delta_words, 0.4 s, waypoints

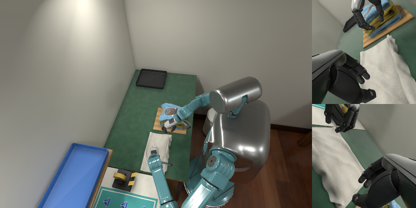R 38 1094 612, -3 100 -1, -99 -3 -15, 26, tips 15 26 124, 21 67 125, 4 67 125. L -59 1102 427, -1 100 4, 18 4 -98, 24, tips 15 -27 125, 21 -66 126, 4 -67 125. Base. Camera 1195, -4 78 62, 100 5 0

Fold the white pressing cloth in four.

R right 1 down 22 away 5 tipnear 1 ccw 5 tipleft 2 open 1t500500500i500500500m500501500 L left 36 down 1 away 150 tipnear 6 cw 3 tipright 1 open 1t500500500i500499500m500499500 B500500500
